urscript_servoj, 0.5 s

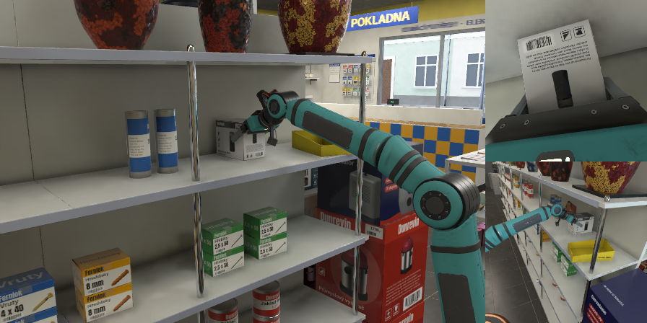R joints 41 7 65 -4 50 5, 671 -550 1308, 60 -60 -53, 71 71 0, 99. Camera 517 920 1510, 11 -97 -19, -99 -11 -2
servoj([0.7183, 0.1262, 1.1407, -0.0747, 0.8641, 0.0869])
rq_move(25)

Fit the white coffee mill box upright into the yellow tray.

servoj([0.8044, 0.1027, 1.0831, -0.0710, 0.9379, 0.0803])
rq_move(48)
